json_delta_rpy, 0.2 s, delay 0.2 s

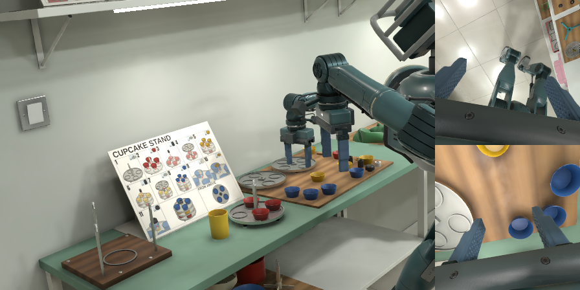R 406 -339 108, 0 0 -100, -81 58 0, 68. L 311 268 302, 0 0 -100, 26 -97 0, 110. Base. Camera 366 1520 689, 16 -95 -26, -98 -14 -10

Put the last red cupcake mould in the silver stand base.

{"right": {"position": {"x": -22.5, "y": -51.3, "z": -1.7}, "rotation": {"roll": 0.0, "pitch": 0.6, "yaw": -3.0}}}
